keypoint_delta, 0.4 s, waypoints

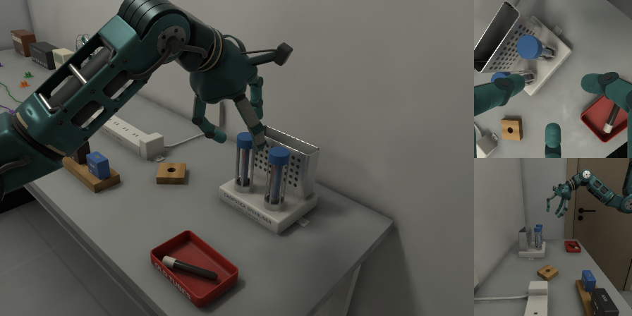R 24 276 557, 34 91 25, -49 40 -78, 66, tips 0 -41 152, 36 21 152, -36 21 152. Base. Camera 1352, 2 51 86, 100 -4 0

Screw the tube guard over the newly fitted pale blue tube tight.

R501500501502499504498502496t500500500i500500500m499501500 B500500500
